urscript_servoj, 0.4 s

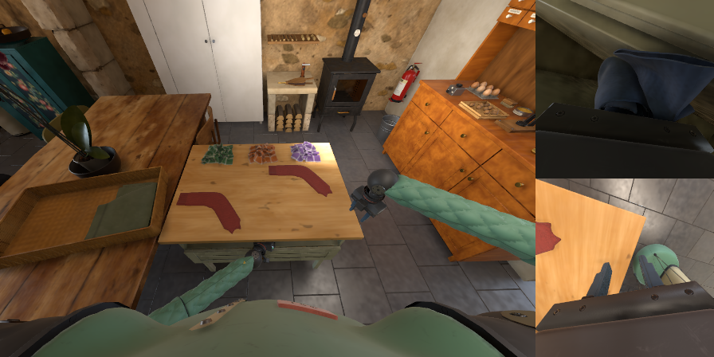R joints 19 69 -44 128 60 -84 110, 507 -375 934, 0 1 -100, -86 -51 0, 48. L joints 0 20 -51 84 -79 -18 -61, 577 -28 597, 82 -46 -34, 36 88 -32, 4. Torso joints 854. Base. Head 0 50. Camera 135 -5 1609, 64 0 -77, 0 -100 0
servoj([0.3274, 1.2084, -0.7637, 2.2420, 1.0487, -1.4740, 1.9237]) # right
rq_move(143) # right
servoj([0.0048, 0.3503, -0.8988, 1.4622, -1.3821, -0.3072, -1.0601]) # left
rq_move(246) # left
set_torso([0.854])
set_base([0.000, 0.000, 0.0000])
set_head([-0.0015, 0.8715])

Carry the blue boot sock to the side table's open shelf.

servoj([0.0106, 0.3583, -0.8921, 1.4580, -1.3895, -0.2968, -1.0416]) # left
rq_move(254) # left
set_base([0.000, 0.000, -0.0002])
